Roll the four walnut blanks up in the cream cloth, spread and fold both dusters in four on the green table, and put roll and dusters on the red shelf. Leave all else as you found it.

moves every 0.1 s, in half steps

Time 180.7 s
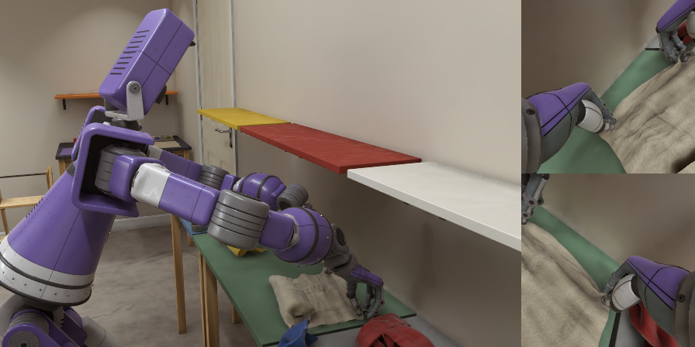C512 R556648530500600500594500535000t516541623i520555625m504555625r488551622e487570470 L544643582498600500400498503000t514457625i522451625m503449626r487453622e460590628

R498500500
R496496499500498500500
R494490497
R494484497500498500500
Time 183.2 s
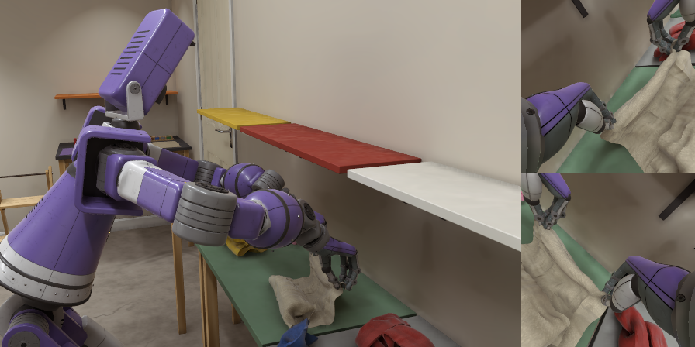C512 R541628526513599502586488550000t516541623i520555625m505555625r488551622e474562454 L533628580513599502402513517000t514457625i522451625m503449626r487453622e454589641

R471482494499492494500 L471482494503510494500
R469482494500492492500 L469482494503508493500
R469484494501494492500 L471484494501508492500
R469484494501494494500 L471484494501508494500e490494519
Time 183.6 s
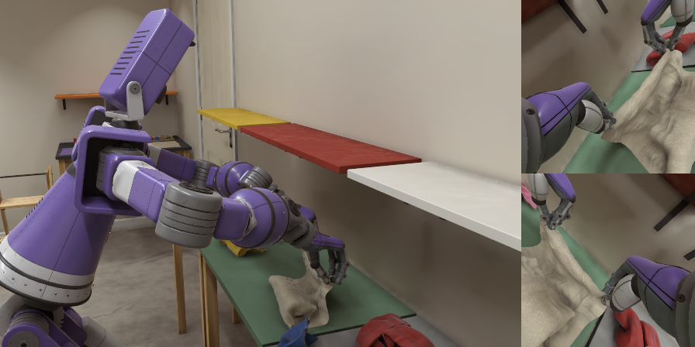C512 R535624525519598503582483554000t516541623i520555625m505555625r488551622e468561449 L526625579519598503405518524000t513457625i522451625m503449626r487453622e452589646

R469488494499492494500 L471488494503508494500e491494517
R469492494499492494500 L469490494503508493500e489498516
R467496494499494494500 L467496494503508493500
R467498494500494492500 L467498494503508494500
